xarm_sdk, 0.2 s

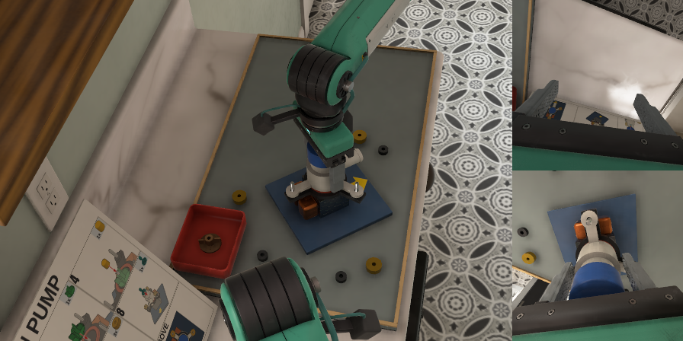R 550 -218 111, -1 0 -100, 52 -85 0, 70. L 574 184 210, 0 0 -100, 0 100 0, 110. Base. Camera 495 464 980, 15 -60 -78, -99 -11 -10
right.set_servo_cartesian([549.7, -218.0, 111.1, -179.8, 0.4, 31.6])
right.set_gripper_position(544)
left.set_servo_cartesian([573.5, 184.2, 209.9, 180.0, -0.1, -180.0])
left.set_gripper_position(850)
base.move(0.0, 0.0, 0.0)

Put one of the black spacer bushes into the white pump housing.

right.set_servo_cartesian([549.9, -218.4, 129.1, -179.8, 0.3, 31.7])
left.set_servo_cartesian([573.4, 184.4, 209.9, 180.0, -0.1, -180.0])
base.move(-0.1, 0.0, 0.0)
